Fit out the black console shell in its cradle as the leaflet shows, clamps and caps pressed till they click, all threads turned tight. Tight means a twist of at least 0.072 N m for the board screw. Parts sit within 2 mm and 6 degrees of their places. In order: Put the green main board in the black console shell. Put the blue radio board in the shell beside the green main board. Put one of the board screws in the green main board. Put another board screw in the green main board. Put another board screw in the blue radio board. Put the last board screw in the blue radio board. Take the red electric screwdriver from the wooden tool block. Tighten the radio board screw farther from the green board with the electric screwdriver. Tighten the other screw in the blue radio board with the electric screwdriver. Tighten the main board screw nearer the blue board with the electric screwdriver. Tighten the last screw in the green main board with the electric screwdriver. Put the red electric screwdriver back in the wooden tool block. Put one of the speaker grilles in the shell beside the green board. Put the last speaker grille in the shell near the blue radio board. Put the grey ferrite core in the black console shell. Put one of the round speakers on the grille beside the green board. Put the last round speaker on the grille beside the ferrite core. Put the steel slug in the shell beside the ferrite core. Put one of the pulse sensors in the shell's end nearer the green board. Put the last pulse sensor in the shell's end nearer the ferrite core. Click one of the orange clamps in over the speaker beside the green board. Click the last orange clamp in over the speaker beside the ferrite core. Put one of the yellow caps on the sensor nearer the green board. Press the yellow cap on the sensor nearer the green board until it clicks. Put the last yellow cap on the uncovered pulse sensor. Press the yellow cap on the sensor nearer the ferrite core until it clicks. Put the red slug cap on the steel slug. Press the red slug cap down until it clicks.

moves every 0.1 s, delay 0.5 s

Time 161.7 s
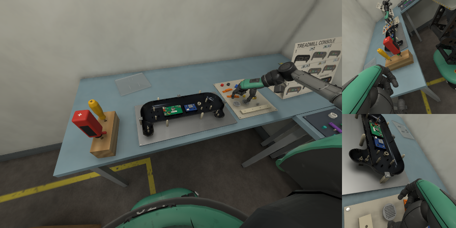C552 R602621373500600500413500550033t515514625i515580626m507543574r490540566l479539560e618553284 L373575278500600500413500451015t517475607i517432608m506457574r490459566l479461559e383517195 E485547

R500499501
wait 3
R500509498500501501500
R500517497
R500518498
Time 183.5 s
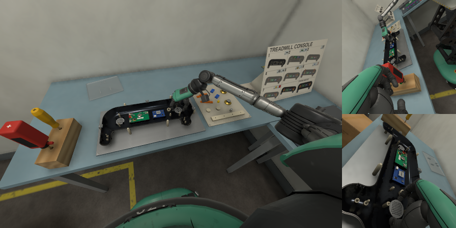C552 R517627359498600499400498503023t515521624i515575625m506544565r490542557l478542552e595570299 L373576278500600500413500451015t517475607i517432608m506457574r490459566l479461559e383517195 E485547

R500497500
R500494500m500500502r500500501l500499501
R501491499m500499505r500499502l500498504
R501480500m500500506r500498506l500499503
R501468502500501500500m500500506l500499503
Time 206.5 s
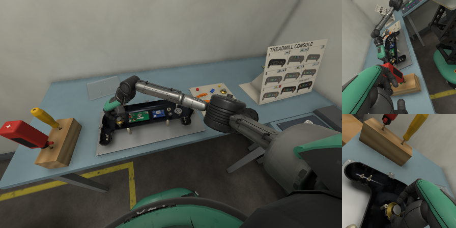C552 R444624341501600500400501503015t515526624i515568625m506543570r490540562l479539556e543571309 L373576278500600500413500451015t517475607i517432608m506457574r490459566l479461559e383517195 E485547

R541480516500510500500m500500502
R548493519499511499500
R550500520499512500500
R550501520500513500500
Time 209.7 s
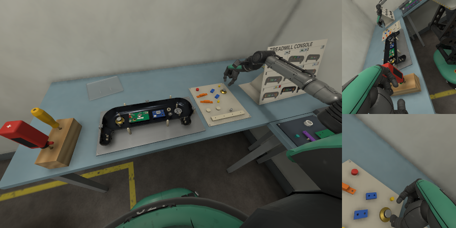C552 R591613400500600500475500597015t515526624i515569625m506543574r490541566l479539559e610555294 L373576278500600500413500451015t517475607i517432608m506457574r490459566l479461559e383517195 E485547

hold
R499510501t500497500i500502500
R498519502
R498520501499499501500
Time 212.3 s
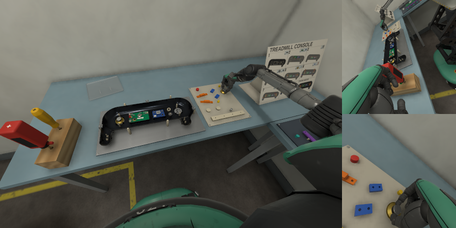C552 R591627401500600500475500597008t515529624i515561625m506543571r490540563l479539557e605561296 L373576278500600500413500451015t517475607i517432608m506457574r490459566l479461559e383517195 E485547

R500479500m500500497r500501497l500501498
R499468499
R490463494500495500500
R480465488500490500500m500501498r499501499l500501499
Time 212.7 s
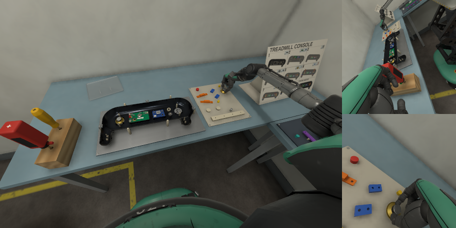C552 R591625401500600500475500597008t515529624i516561625m507544568r490540560l479540554e605560296 L373576278500600500413500451015t517475607i517432608m506457574r490459566l479461559e383517195 E485547

R472477483500486500500
R467491480499483500500
R464499480499482500500r500501499
R464500480499482501500e502498498
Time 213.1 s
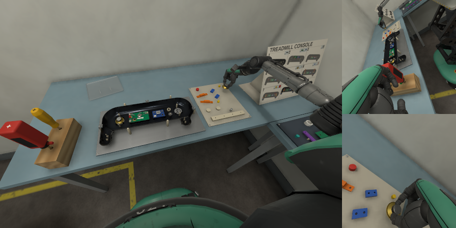C552 R590615400500600500474500597008t515529624i516561625m507544565r490541557l479541552e608557295 L373576278500600500413500451015t517475607i517432608m506457574r490459566l479461559e383517195 E485547

R465500479499481501500
R465499479499482501500
R464500479499482500500
R464500480500482500500
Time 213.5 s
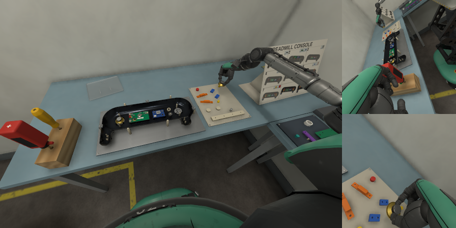C552 R577607393501600500454500589008t515529624i516561625m507545563r490542557l478542551e612554292 L373576278500600500413500451015t517475607i517432608m506457574r490459566l479461559e383517195 E485547

R465500480500482501500
R465500480499482501500
R464499480499482500500
R464499480499482500500
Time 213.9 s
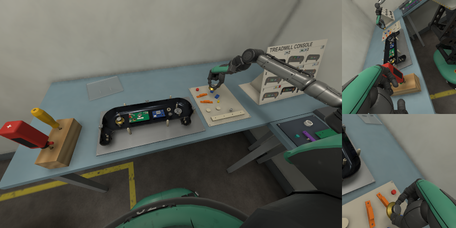C552 R560607383501600499429501570008t515529624i516561625m507545563r490543556l478542551e612555292 L373576279500600500413500451015t517475607i517432608m506457574r490459566l479461559e383517195 E485547

R465499480499482501500
R465500480500482501500e489504509
R465500479500482500500
R465500480500483500500
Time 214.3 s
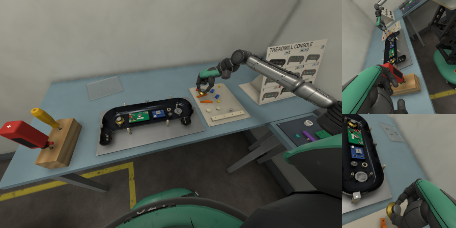C552 R546608376500600499414501552008t515529624i516561625m507545563r490543556l478542551e610556293 L373576279500600500413500451015t517475607i517432608m506457574r490459566l479461559e383517195 E485547

R467508481499484500500
R472516484499486500500
R483521490500491500500
R494521496500497501500
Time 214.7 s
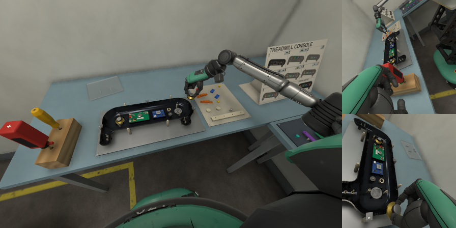C552 R530608367500600499403500526008t515529624i516561625m507545563r490543556l478542551e605559297 L373576279500600500413500451015t517475607i517432608m506457574r490459566l479461559e383517195 E485547

R500514499
hold
hold
hold
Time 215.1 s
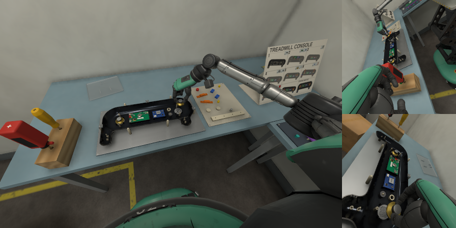C552 R517613359501600499400501503008t515529624i516561625m507545563r490543556l478542551e597564301 L373576279500600500413500451015t517475607i517432608m506457574r490459566l479461559e383517195 E485547

R500503500502500500500
R500507500503500500500
R500508500
R500507500
R500507500
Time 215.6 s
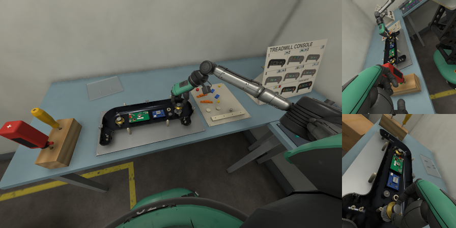C552 R517617359500600498400500503008t515529624i516561625m507545563r490543556l478542551e597566301 L373576279500600500413500451015t517475607i517432608m506457574r490459566l479461559e383517195 E485547

R500508500
R500508500
R500507500t502511497i501490497
R500506500
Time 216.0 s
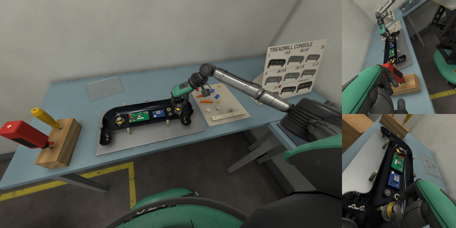C552 R517620359500600501400500503008t515529624i516561625m507545563r490543556l478542551e597567300 L373576279500600500413500451015t517475607i517432608m506457574r490459566l479461559e383517195 E485547

R500504500
R500502500
hold
hold
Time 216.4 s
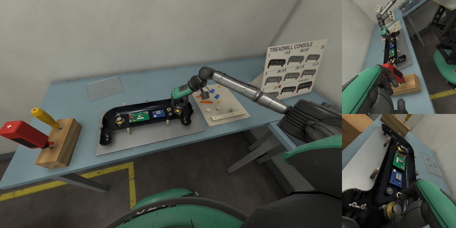C552 R517623359500600501400500503008t515529624i516561625m507545563r490543556l478542551e596568300 L373576279500600500413500451015t517475607i517432608m506457574r490459566l479461559e383517195 E485547

hold
Rt501505499i501495499
Rt499500500i500499500
Rt500499500i500501500
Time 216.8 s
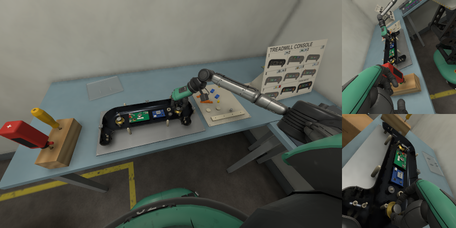C552 R517625359500600501400500503008t516529624i516561625m507545563r490543556l478542551e596568299 L373576279500600500413500451015t517475607i517432608m506457574r490459566l479461559e383517195 E485547

Rt500498500i500501500
Rt500498500i500502500
Rt500497500i500503500
hold
Rt500499500i500504500m500500502r500500503l500499501
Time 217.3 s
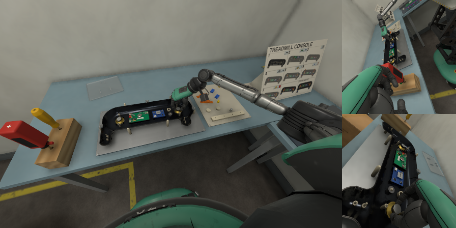C552 R517625359500600501400500503010t516529624i516562626m507545563r490543556l478542551e596568299 L373576279500600500413500451015t517475607i517432608m506457574r490459566l479461559e383517195 E485547

Rm500498507r500499504l501498505
Rt499500500m500499509r500498507l500499504
R500499499m500499507r500499504l500499503
R500498499m500500502r500500503l500500502
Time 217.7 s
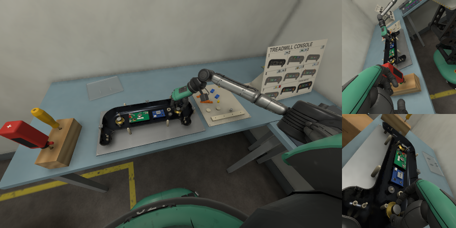C552 R517625359500600501400500503014t516526624i516565626m507545563r490543556l478542551e596568299 L373576279500600500413500451015t517475607i517432608m506457574r490459566l479461559e383517195 E485547

R500496500m500500502r500500502
R500494500r500500502l501500502
R501486500r500500502
R501473500m500501501r500500502l500500502
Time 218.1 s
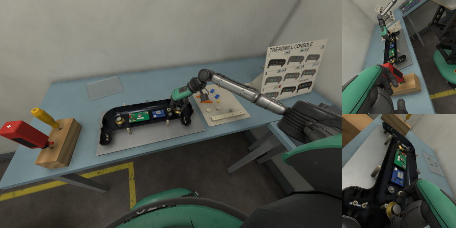C552 R517625359500600501400500503015t516525624i516568626m507543571r490541561l478540555e596568299 L373576279500600500413500451015t517475607i517432608m506457574r490459566l479461559e383517195 E485547

R509465500e511484501
R523465501r500499501
R536474501
R546488502l501499501
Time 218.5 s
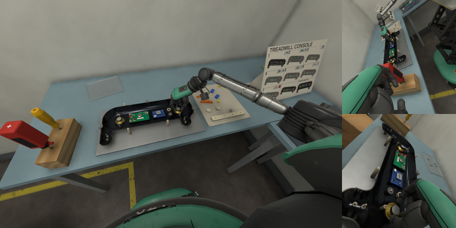C552 R517623359500600501400500503016t515525624i516568626m507543573r490541564l479540557e596568300 L373576279500600500413500451015t517475607i517432608m506457574r490459566l479461559e383517195 E485547

R552498502
R553500502
R552500502
R552500502
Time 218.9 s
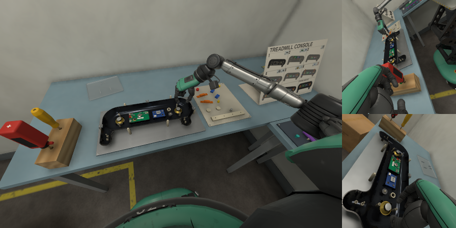C552 R523609359500600502400500503016t515525624i516568626m507544574r490540566l478540559e601562299 L373576278500600500413500451015t517475607i517432608m506457574r490459566l479461559e383517195 E485547

R553500502499499499500
R553501502
R552500503
R552500502e508488492
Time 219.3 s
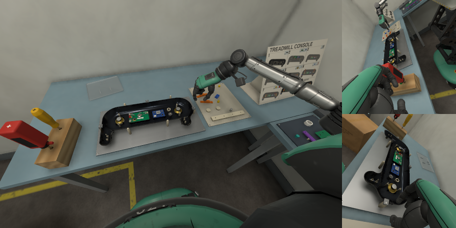C552 R548607360500600501400500503016t515525624i516568626m507544574r490540566l479539560e613555290 L373576278500600500413500451015t517475607i517432608m506457574r490459566l479461559e383517195 E485547

R548506502
R541518502
R528527501
R512527500
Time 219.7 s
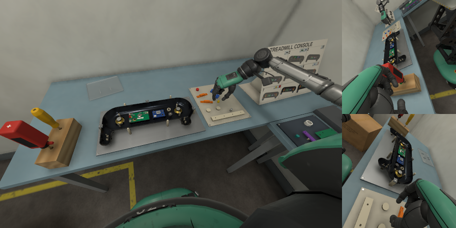C552 R571607361500600501400500502016t515525624i516568626m507544574r490540566l479539560e618551284 L373576278500600500413500451015t517475607i517432608m506457574r490459566l479461559e383517195 E485547

R502520500
hold
R500501500
hold
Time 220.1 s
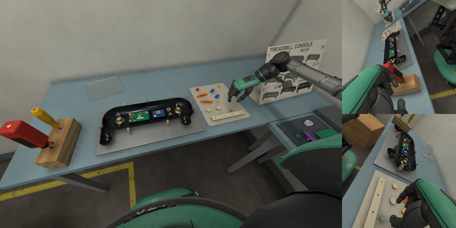C552 R588612361500600501400500502016t515525624i516568626m507544574r490540566l479539560e619550283 L373576278500600500413500451015t517475607i517432608m506457574r490459566l479461559e383517195 E485547

hold
R500505500i499498499
R500510500t500505499i500493498m500500499r500500499l500500499
R500512500500499501500t500501500i499498500m499500501r500501500l500501500
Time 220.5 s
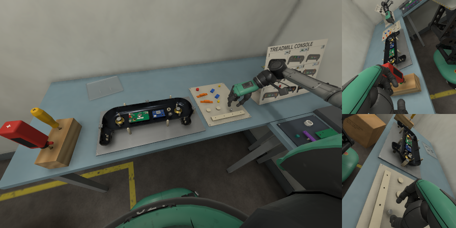C552 R590619361501600500400501502016t515525624i516568626m507544574r490540566l479539560e618553284 L373576278500600500413500451015t517475607i517432608m506457574r490459566l479461559e383517195 E485547

R500512500t500502500i500499500m499500500
R500512500t501505499i501496499m500500499r500500499l500500499
R500510500t500500501i500499500m500500501r500499500l500499500
R500506500i500502501m500500501
Ri499504501r500500501l500500501
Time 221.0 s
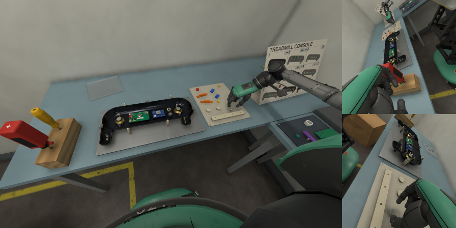C552 R590621361501600500400501502014t515526624i515566625m507544574r490540566l479539560e617553284 L373576278500600500413500451015t517475607i517432608m506457574r490459566l479461559e383517195 E485547

Rt500499500
hold
R500499500
hold
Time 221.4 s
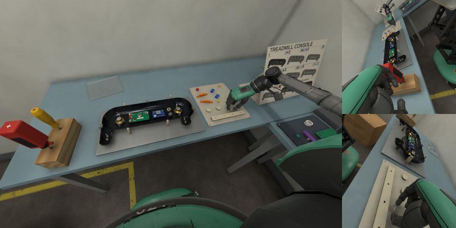C552 R590626361500600500400500501008t515530623i516562624m506544573r490540565l479539559e616556285 L373576278500600500413500451015t517475607i517432608m506457574r490459566l479461559e383517195 E485547

R500499500
R500499500
R500499500
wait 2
Rt500506500i500495500
hold
Ri500495500
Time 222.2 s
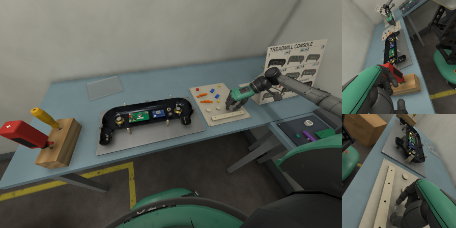C552 R590626362500600501400500501013t515527624i515566625m506544574r490540566l478539560e616556285 L373576278500600500413500451015t517475607i517432608m506457574r490459566l479461559e383517195 E485547

Rt500505500i501495500
Rt500504500i501495500
Rt500504500i501495500
Rt500501499i500498499
Rt500505498i500495498m500500498r500500498l501500498
Rm500500497r500500497l501500497
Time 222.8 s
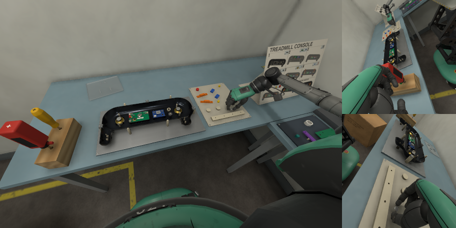C552 R590626362500600501400500501005t515532624i515562625m506544574r490540566l478539560e616556285 L373576278500600500413500451015t517475607i517432608m506457574r490459566l479461559e383517195 E485547

Rt501506499i501495499
R500498500m500500497r500500497l500500497
R500497500m500500497r500500497
R500494500m500500497l500501498
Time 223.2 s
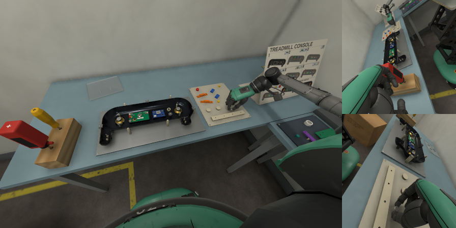C552 R590626362500600501400500501002t515534625i516559626m506544574r490540566l478539560e616556285 L373576278500600500413500451015t517475607i517432608m506457574r490459566l479461559e383517195 E485547

R500493500
R500485500t500505498m500500498r500501499l500501499
R500472500
R492463500
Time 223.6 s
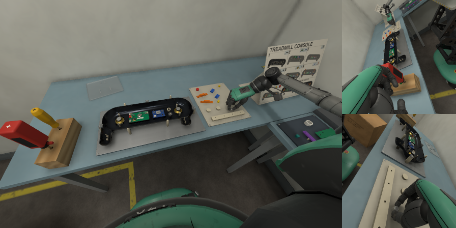C552 R590626362500600501400500501001t515535625i516558626m506544571r490540563l479539556e616556285 L373576278500600500413500451015t517475607i517432608m506457574r490459566l479461559e383517195 E485547

R478462499
R465472499499500500500
R454486499
R448496499e494504508
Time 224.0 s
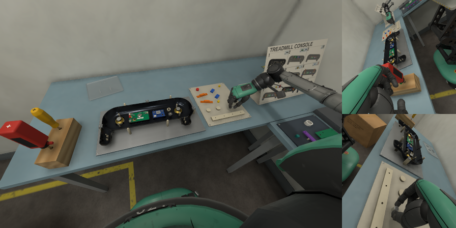C552 R590621361500600501400500501001t515535624i516558626m506544568r490540561l479540555e617555285 L373576278500600500413500451015t517475607i517432608m506457574r490459566l479461559e383517195 E485547

R446499499
R446499499
R447499499
R447499499500501501500
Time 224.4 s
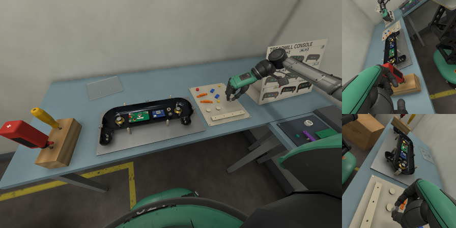C552 R576607361500600500400500501001t515535624i516558626m506544568r490541560l478540554e618551285 L373576278500600500413500451015t517475607i517432608m506457574r490459566l479461559e383517195 E485547

R446499499
R446500498
R447499498e477508518
R447499499
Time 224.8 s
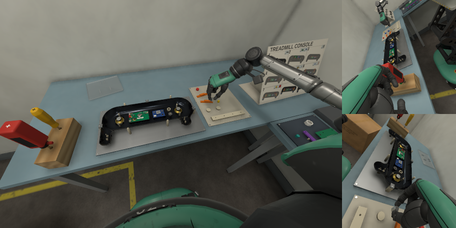C552 R555607361500600500400500501001t515535624i516558626m506544568r490541560l478540554e615553289 L373575278500600500413500451015t517475607i517432608m506457574r490459566l479461559e383517195 E485547

R447499499501501500500
R451507499
R459520499
R473527499
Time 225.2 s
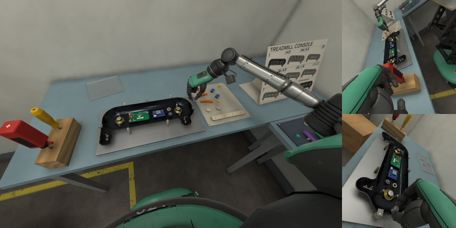C552 R531607361500600499400500502001t515535624i516558626m506544568r490541560l478540554e606559296 L373575278500600500413500451015t517475607i517432608m506457574r490459566l479461559e383517195 E485547

R488528499
R498521500
hold
R501501500
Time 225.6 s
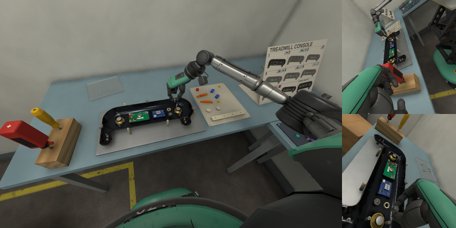C552 R510609361500600499400500503001t515535624i516558626m506544568r490541560l478540554e594563304 L373576278500600500413500451015t517475607i517432608m506457574r490459566l479461559e383517195 E485547

hold
hold
R502502500500500503500
R502505501500500505500
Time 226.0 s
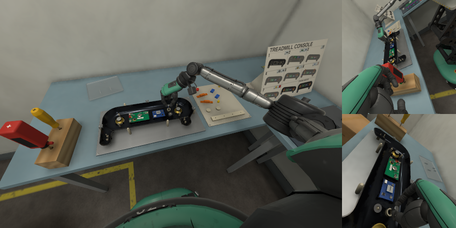C552 R504620360500600500400500503001t515535624i516558626m506544568r490541560l478540554e588568305 L373576278500600500413500451015t517475607i517432608m506457574r490459566l479461559e383517195 E485547

R502506501500500504500
R501505501500500503500
R501506500
R500507499
R500506499
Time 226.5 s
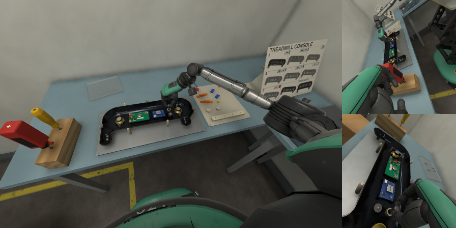C552 R505620361498600500400498503001t515535624i516558626m506544568r490541560l478540554e588569304 L373576278500600500413500451015t517475607i517432608m506457574r490459566l479461559e383517195 E485547

R500505500
hold
Rt501504499i500494498r500501499
hold
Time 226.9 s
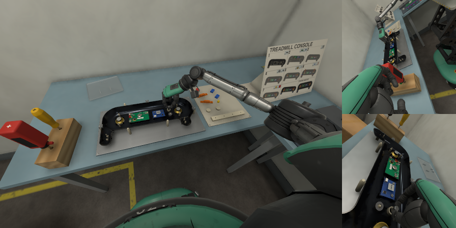C552 R505623361493600500400493503001t515535624i516558626m506544568r490541560l478540554e589570303 L373576278500600500413500451015t517475607i517432608m506457574r490459566l479461559e383517195 E485547

hold
Rt500503499i500497499
Rt499500500i500501500r500499501
Rt500499500
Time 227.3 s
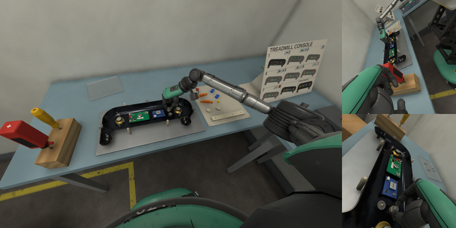C552 R505625361494600500400494503001t515535624i516558626m506544568r490541560l478540554e588571302 L373576278500600500413500451015t517475607i517432608m506457574r490459566l479461559e383517195 E485547

Rt500499500i500502500
Rt500498500i500502500
Rt500497500i500503500
Rt500497500i499505500m500500501l500500501
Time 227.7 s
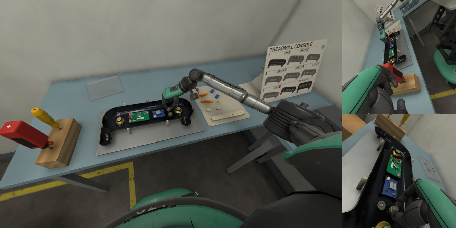C552 R505625361494600500400494503001t515535624i516558626m506544568r490542560l478540554e588571302 L373576278500600500413500451015t517475607i517432608m506457574r490459566l479461559e383517195 E485547

Ri499504500m500499503r500500502l500499502
Ri499502500m500499504r500500503l500499504
Rm500499504r499501503l501499503
Rm500500502r500500502
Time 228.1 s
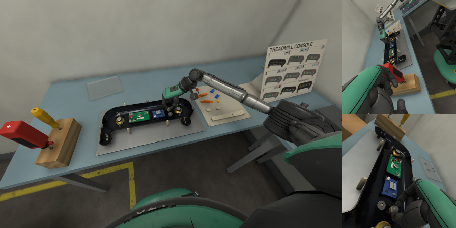C552 R505625361494600500400494503004t515533624i516560626m506544568r490541561l478540554e588571302 L373576278500600500413500451015t517475607i517432608m506457574r490459566l479461559e383517195 E485547

R500498500m500500502r500500502l500500502
R500495500m500501502
R500493500r500500502l500500501
R500490500e504494502
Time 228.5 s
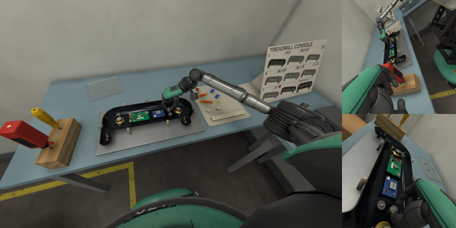C552 R505625361494600500400494503008t515530624i515564626m506543571r490541563l478539557e588571302 L373576278500600500413500451015t517475607i517432608m506457574r490459566l479461559e383517195 E485547

R501485500e504492503
R501483500
R500485499
R500490499
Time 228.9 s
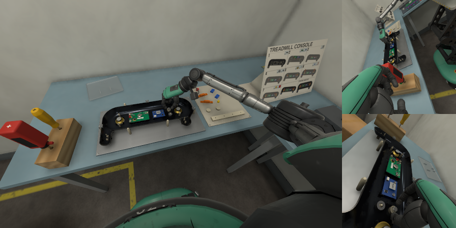C552 R505624361494600500400494503008t515530624i515564626m506543573r490541565l478539559e589571303 L373576278500600500413500451015t517475607i517432608m506457574r490459566l479461559e383517195 E485547

R500495500
hold
hold
hold
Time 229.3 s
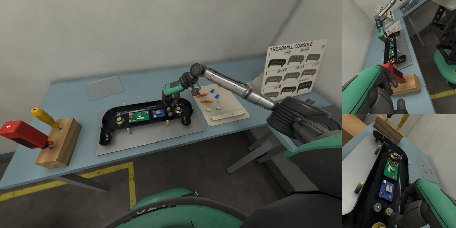C552 R505617361494600500400494503009t515530624i515564626m506544574r490541566l479539560e590568304 L373576278500600500413500451015t517475607i517432608m506457574r490459566l479461559e383517195 E485547

hold
hold
R500501500
hold
hold
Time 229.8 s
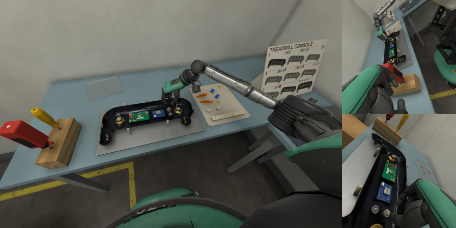C552 R505616361494600500400494503009t515530624i515564626m506544574r490541566l479539560e590567304 L373576278500600500413500451015t517475607i517432608m506457574r490459566l479461559e383517195 E485547

hold
R503485501500503500500t500494500i500505500
R507473504500506500500t500489500i500510500
R513478508500511500500i500510500
R518490510499516500500t500493500
R520497512499519500500
R521499512499519499500
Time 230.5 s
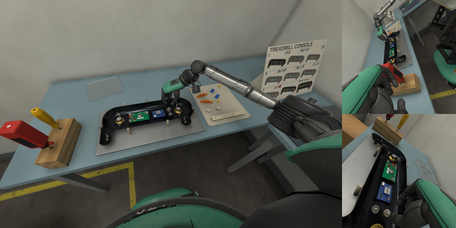C552 R505616361494600500400494503009t515530624i515564626m506544574r490541566l479539560e590568304 L373576278500600500413500451015t517475607i517432608m506457574r490459566l479461559e383517195 E485547

R521500512499519499500
R520500512500519500500
R520500512500518500500
R521500512499518499500
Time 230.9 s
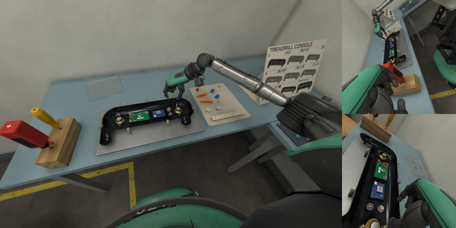C552 R510608364494600500402494519024t515520624i515574626m506544574r490541566l479539560e596564302 L373576278500600500413500451015t517475607i517432608m506457574r490459566l479461559e383517195 E485547

R521500512499519499500e510492495
R520500512500519500500
R520500513500519500500
R521500512499519499500
